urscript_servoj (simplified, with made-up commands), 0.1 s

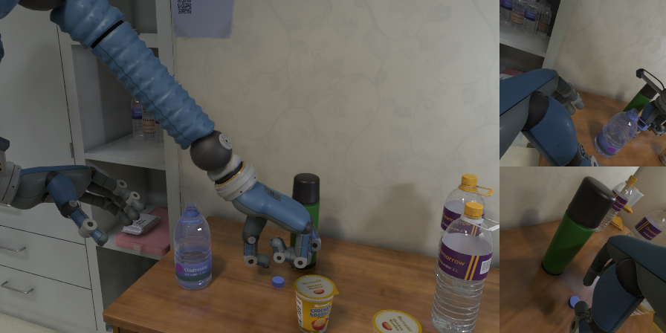R joints 107 -24 -28 89 -3 -5 72, 769 -374 48, 0 0 -100, 65 -76 0, 21, tips 29 42 176, 31 108 179, 10 70 119, -18 64 106. L joints 102 3 35 127 3 81 28, 556 -84 148, 34 -74 -57, -91 -42 0, 119, tips 26 -2 198, 37 -147 200, 7 -147 200, -22 -149 194. Torso joints 204. Camera 74 -879 583, 72 61 -33, 65 -76 1
right: servoj([1.8708, -0.4218, -0.4973, 1.5451, -0.0525, -0.0821, 1.2535])
right: rq_move(220)
right: set_thumb([0.029, 0.042, 0.176])
right: set_index([0.031, 0.108, 0.179])
right: set_middle([0.010, 0.070, 0.119])
right: set_ring([-0.018, 0.064, 0.106])
left: servoj([1.7809, 0.0457, 0.6188, 2.2128, 0.0542, 1.4119, 0.4948])
left: rq_move(57)
left: set_thumb([0.026, -0.002, 0.198])
left: set_index([0.037, -0.147, 0.200])
left: set_middle([0.007, -0.147, 0.200])
left: set_ring([-0.022, -0.149, 0.194])
set_torso([0.204])

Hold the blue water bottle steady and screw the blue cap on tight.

right: servoj([1.7997, -0.4287, -0.5280, 1.5054, -0.0344, -0.0694, 1.2734])
right: set_index([0.031, 0.109, 0.178])
left: servoj([1.7490, -0.0066, 0.6565, 2.0878, 0.1146, 1.3574, 0.4775])
left: set_index([0.037, -0.148, 0.200])
left: set_middle([0.007, -0.148, 0.200])
left: set_ring([-0.022, -0.148, 0.194])
